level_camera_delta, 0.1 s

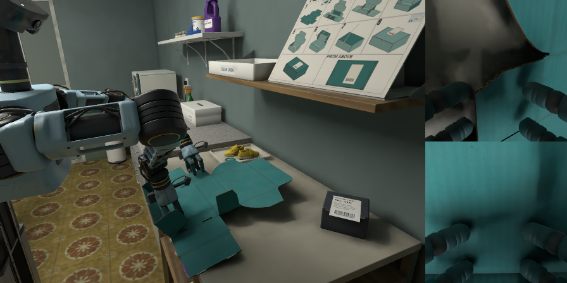R -145 523 752, 21 97 8, 37 -1 -93, 41, tips 19 -28 112, 19 29 113, -19 29 113, -19 -29 113. L -76 498 1012, 36 82 -44, 22 -54 -82, 41, tips 19 29 113, 19 -29 113, -19 -29 113, -19 29 113. Base. Camera 1403, -1 33 95, 100 4 0

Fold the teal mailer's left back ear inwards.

R501504500500500502500t500499500i500501500m500504502r500497501 L512500475500500501501t500500500i500500500m500500500r500501500 B500500500
